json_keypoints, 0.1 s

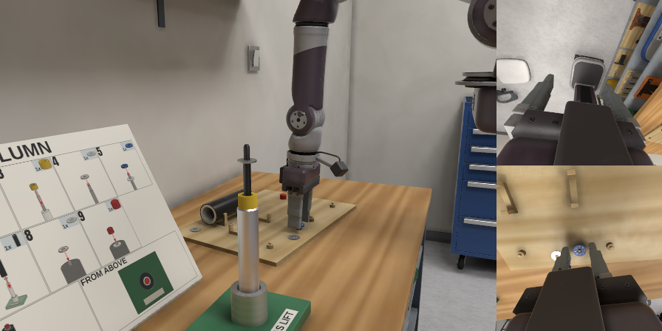R 39 -541 33, 0 -6 -100, -100 7 0, 38. L 382 157 232, 0 0 -100, 0 -100 0, 94. Base. Camera 879 -250 356, -88 -43 -22, -44 90 -2
{"right": {"points": [39.2, -534.0, 152.5, 67.7, -542.6, 32.6, 9.8, -538.8, 32.7]}, "left": {"points": [382.1, 156.4, 352.0, 382.0, 99.6, 231.9, 382.1, 213.6, 232.0]}, "base": [0.0, 0.0, 0.000]}

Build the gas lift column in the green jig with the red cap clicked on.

{"right": {"points": [38.2, -533.7, 150.5, 66.7, -542.8, 30.7, 8.8, -539.0, 30.7]}, "left": {"points": [381.8, 156.7, 351.5, 381.7, 99.8, 231.5, 381.7, 213.8, 231.6]}}
